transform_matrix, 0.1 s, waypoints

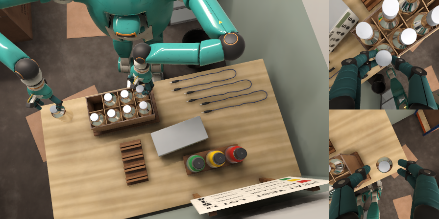R 470 -328 207, 34 -7 -94, -20 -98 0, 61, tips 0 -40 146, 12 38 147, -12 38 146. L 386 45 178, 25 -12 -96, -47 -88 -1, 25, tips 0 22 145, 12 -22 147, -12 -19 146. Base. Camera 713 145 1238, -21 0 -98, 1 100 0
right matrix: 0.920 -0.199 0.338 0.470 -0.187 -0.980 -0.070 -0.328 0.345 0.001 -0.939 0.207; gripper: 0.061; thumb: 0.000 -0.040 0.146; index: 0.012 0.038 0.147; middle: -0.012 0.038 0.146
left matrix: 0.849 -0.469 0.245 0.386 -0.454 -0.883 -0.118 0.045 0.272 -0.011 -0.962 0.178; gripper: 0.025; thumb: 0.000 0.022 0.145; index: 0.012 -0.022 0.147; middle: -0.012 -0.019 0.146
base: 0.000 0.000 0.000

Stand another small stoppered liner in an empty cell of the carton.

right matrix: 0.919 -0.195 0.342 0.470 -0.184 -0.981 -0.067 -0.328 0.349 -0.002 -0.937 0.207; gripper: 0.062; index: 0.012 0.039 0.147; middle: -0.012 0.039 0.146
left matrix: 0.851 -0.464 0.247 0.385 -0.447 -0.886 -0.122 0.045 0.275 -0.007 -0.961 0.165; gripper: 0.011; thumb: 0.000 0.010 0.141; index: 0.012 -0.012 0.144; middle: -0.012 -0.011 0.144
